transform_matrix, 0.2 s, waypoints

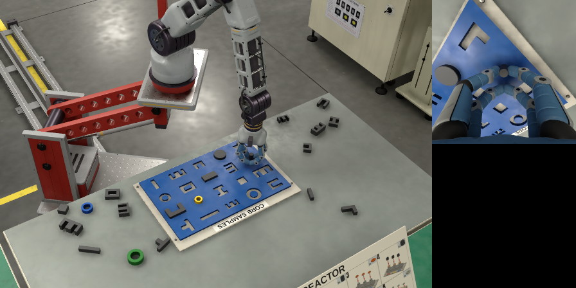R 590 -273 33, 0 1 -100, 100 -8 0, 10, tips 19 -13 146, 18 13 146, -18 5 143, -18 -6 143. Base. Camera 644 -1684 1443, -9 72 -69, 99 13 1
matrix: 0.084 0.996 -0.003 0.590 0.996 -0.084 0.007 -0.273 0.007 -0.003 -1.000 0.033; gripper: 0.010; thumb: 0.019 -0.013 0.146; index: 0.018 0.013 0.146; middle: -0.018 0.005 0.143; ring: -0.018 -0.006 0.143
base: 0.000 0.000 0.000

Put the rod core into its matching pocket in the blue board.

matrix: 0.084 0.996 -0.002 0.590 0.996 -0.084 0.007 -0.273 0.007 -0.003 -1.000 0.033; gripper: 0.000; thumb: 0.019 -0.001 0.141; index: 0.018 -0.004 0.139; middle: -0.018 -0.004 0.138; ring: -0.018 0.004 0.138
